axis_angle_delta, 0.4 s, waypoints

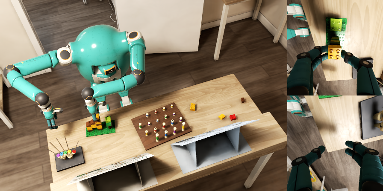R 431 -369 914, 1 -1 -100, 99 -15 1, 52, tips 0 -35 145, 12 34 146, -12 34 146. L 457 -121 910, -2 -1 -100, 99 -10 -2, 25, tips 0 20 144, 12 -22 146, -12 -22 146. Base. Camera 1486 24 2362, -60 10 -79, 24 97 -6

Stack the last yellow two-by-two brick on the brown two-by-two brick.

right position: 0.0 0.0 0.0; gripper: 5.2; thumb: 0.0 -0.1 0.0; index: 0.0 0.0 0.0; middle: 0.0 0.0 0.0
left position: -0.1 0.0 -0.9; rotation: 0.05 0.01 -1.00 0.5; gripper: 1.1; thumb: 0.0 -2.8 -1.4; index: 0.0 2.4 -0.9; middle: 0.0 2.4 -0.9
base: 0.0 0.0 0.0
